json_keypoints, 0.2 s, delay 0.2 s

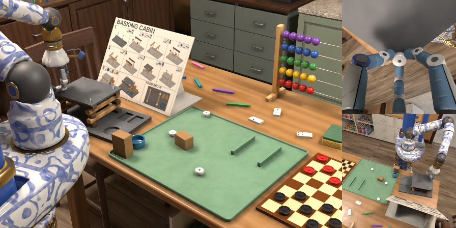R 424 206 131, -1 2 -100, -100 -6 1, 21, tips 0 -17 146, 16 9 147, -17 10 146. Base. Camera -786 -801 840, 79 37 -48, 41 -91 -4
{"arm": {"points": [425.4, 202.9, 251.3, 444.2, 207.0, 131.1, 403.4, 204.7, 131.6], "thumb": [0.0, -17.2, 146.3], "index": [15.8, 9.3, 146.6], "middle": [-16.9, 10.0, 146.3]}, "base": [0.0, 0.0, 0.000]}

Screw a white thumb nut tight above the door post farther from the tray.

{"arm": {"points": [423.5, 206.7, 251.5, 446.9, 207.2, 131.4, 399.7, 206.5, 131.5], "thumb": [0.0, -21.3, 146.5], "index": [19.2, 10.6, 146.8], "middle": [-19.9, 12.0, 146.6]}, "base": [0.1, 0.1, 0.000]}
